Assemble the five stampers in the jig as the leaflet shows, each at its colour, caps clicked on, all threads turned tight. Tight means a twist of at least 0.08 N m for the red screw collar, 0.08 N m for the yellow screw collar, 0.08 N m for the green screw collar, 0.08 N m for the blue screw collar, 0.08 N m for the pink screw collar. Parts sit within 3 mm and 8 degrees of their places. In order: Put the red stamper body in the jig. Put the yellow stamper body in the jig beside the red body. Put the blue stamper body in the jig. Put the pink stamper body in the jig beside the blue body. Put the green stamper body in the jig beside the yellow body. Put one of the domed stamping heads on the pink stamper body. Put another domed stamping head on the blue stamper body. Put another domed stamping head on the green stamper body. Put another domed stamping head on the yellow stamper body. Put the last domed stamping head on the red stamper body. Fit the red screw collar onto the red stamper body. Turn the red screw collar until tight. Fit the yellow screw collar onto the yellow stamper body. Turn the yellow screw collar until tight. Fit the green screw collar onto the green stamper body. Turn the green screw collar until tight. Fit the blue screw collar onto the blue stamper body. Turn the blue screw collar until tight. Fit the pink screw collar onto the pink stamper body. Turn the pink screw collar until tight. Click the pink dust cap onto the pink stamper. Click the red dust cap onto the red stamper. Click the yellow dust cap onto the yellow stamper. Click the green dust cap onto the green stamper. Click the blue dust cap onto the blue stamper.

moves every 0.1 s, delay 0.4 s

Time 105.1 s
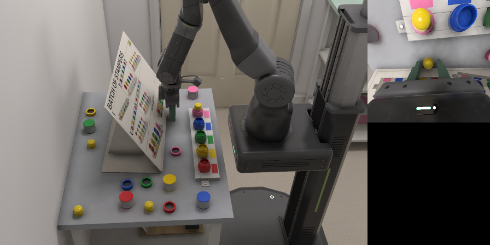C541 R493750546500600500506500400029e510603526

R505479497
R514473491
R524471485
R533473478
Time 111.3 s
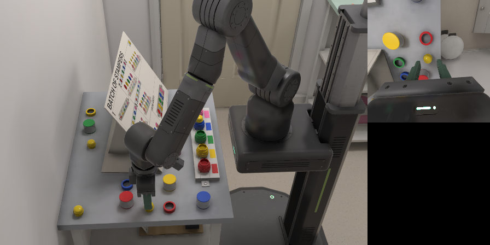C541 R479743444500600500506500400043e524607468

R501515502
R501517502
R501512501
R501507501
R501503501500500500475
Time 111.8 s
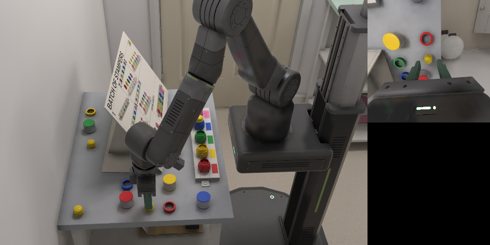C541 R479744445500600500506500400043e524607468

R500501501
hold
hold
hold
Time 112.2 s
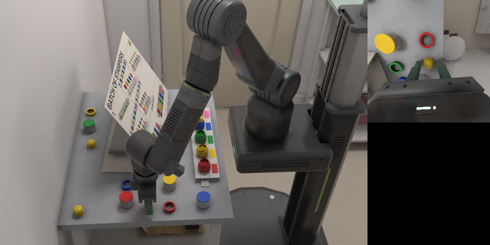C541 R479750445500600500506500400043e521611465

hold
R501497501
R503488504
R505477508
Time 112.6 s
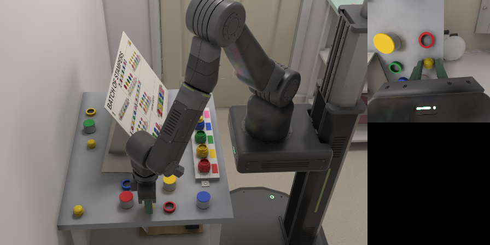C541 R479750445500600500506500400024e521611465

R512471521
R520471536
R526476547
R529481551500500500500
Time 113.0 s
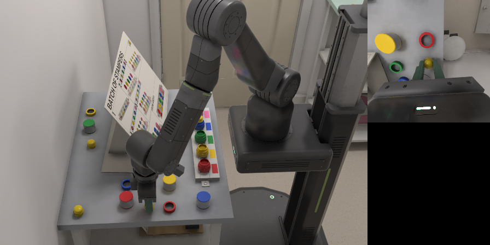C541 R479748445500600500506500400023e522610466

R531487553
R531490554
R531492555
R531493555
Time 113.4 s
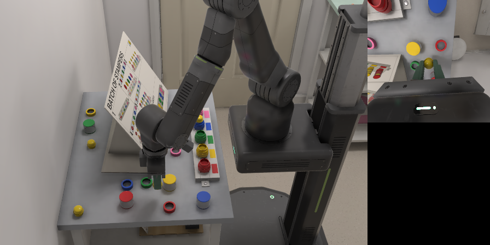C541 R486737459500600500506500400023e530599478

R532494554
R531496554
R529499551
R525504545
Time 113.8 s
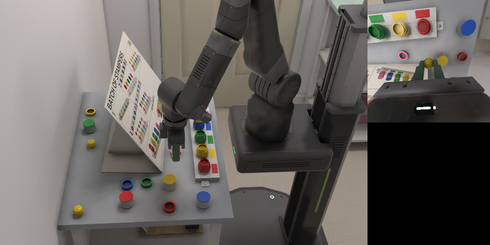C541 R499732481500600500506500400023e539591492

R519510533
R511514520
R505510509
hold
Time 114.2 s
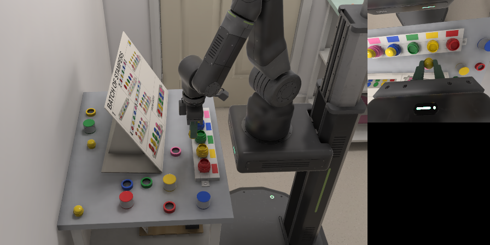C541 R512731504500600499506499400023e547586504

hold
hold
hold
R499500500
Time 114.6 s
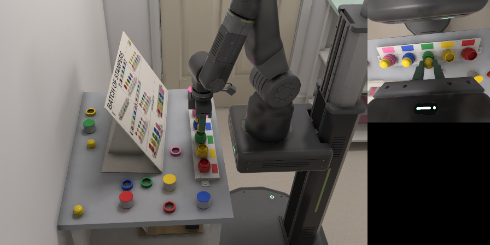C541 R518735514500600500506500400023e542588506

R499501499
R499501499
hold
hold
hold
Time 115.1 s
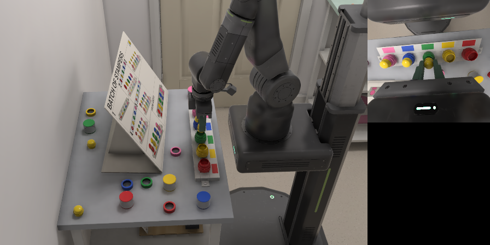C541 R518735514500600500506500400023e542588506

R500503501
R500506501
R500507501
R500506501
R500506501
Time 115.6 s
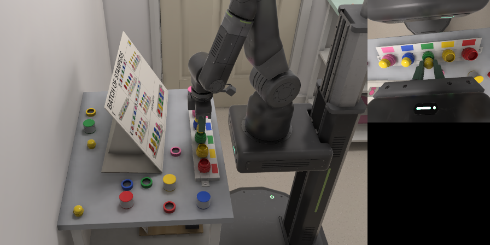C541 R517735514500600500506500400023e541588505

R500506500
R500505500
R500504500
hold
